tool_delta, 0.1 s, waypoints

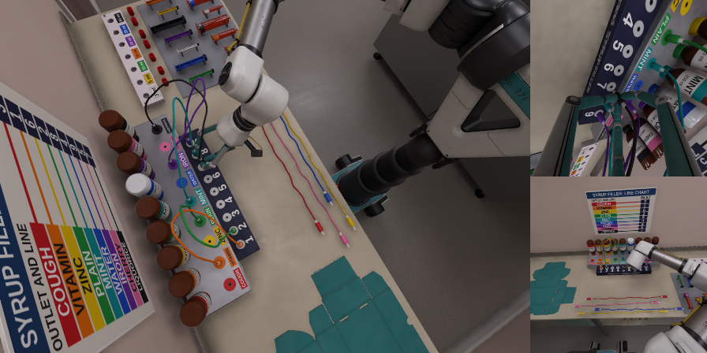R -134 690 236, -57 79 -20, -74 -61 -30, 9, tips 0 -8 198, 11 5 199, -11 4 199. Base. Camera 784, 6 96 26, 100 -7 0

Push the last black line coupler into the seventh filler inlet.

R500505504501500501491t500510496i482491493m519491493 B501500500
